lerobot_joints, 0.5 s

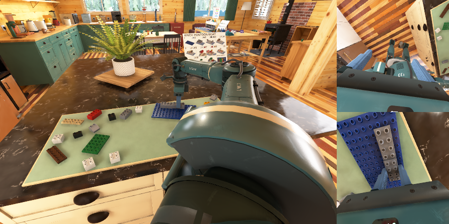R joints 95 90 -104 60 -86 83 -50, 318 -707 41, 0 0 -100, 34 -94 0, 31. L joints 163 30 -114 82 -31 115 -128, 312 164 487, 0 0 -100, 0 -100 0, 110. Torso joints 433. Base. Head -64 35. Camera 68 -79 458, 36 -73 -57, -90 -44 0
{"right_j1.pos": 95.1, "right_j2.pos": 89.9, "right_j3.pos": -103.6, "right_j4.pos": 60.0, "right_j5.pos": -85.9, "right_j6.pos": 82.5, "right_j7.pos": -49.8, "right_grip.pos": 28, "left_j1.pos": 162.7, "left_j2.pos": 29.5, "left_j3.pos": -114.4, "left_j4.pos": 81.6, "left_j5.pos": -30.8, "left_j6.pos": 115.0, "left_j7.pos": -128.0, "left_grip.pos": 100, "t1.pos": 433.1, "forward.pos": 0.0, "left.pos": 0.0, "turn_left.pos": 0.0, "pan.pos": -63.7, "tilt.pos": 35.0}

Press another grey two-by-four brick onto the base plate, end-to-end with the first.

{"right_j1.pos": 92.7, "right_j2.pos": 88.7, "right_j3.pos": -105.3, "right_j4.pos": 58.0, "right_j5.pos": -83.2, "right_j6.pos": 79.5, "right_j7.pos": -51.0, "right_grip.pos": 0, "left_j1.pos": 162.5, "left_j2.pos": 28.8, "left_j3.pos": -114.3, "left_j4.pos": 80.9, "left_j5.pos": -30.8, "left_j6.pos": 115.1, "left_j7.pos": -128.1, "left_grip.pos": 100, "t1.pos": 432.5, "forward.pos": -0.2, "left.pos": 0.1, "turn_left.pos": 0.0, "pan.pos": -63.7, "tilt.pos": 35.0}
